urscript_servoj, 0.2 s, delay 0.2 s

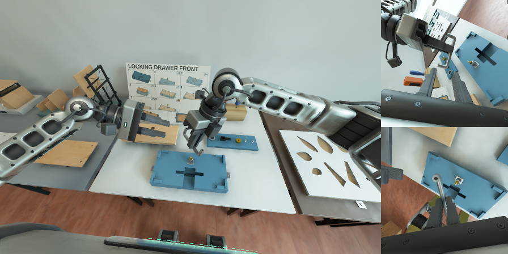R joints 71 24 -76 107 -90 83 43, 345 19 186, -20 33 -92, 55 -74 -39, 10. L joints 15 58 -23 123 -74 55 -125, 368 115 223, 14 -89 -44, -34 38 -86, 34. Torso joints 463. Base. Camera 118 7 533, 65 6 -76, 9 -100 0
servoj([1.2389, 0.4211, -1.3268, 1.8685, -1.5688, 1.4517, 0.7568]) # right
rq_move(232) # right
servoj([0.2660, 1.0105, -0.3993, 2.1433, -1.2836, 0.9627, -2.1779]) # left
rq_move(176) # left
set_torso([0.463])
set_base([0.000, 0.000, 0.0000])

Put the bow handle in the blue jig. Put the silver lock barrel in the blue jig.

servoj([1.2219, 0.3456, -1.5047, 1.9081, -1.7845, 1.4514, 0.4508]) # right
rq_move(255) # right
servoj([0.4058, 1.1121, -0.4966, 2.1861, -1.4666, 0.9884, -1.4586]) # left
set_base([0.000, 0.000, -0.0002])
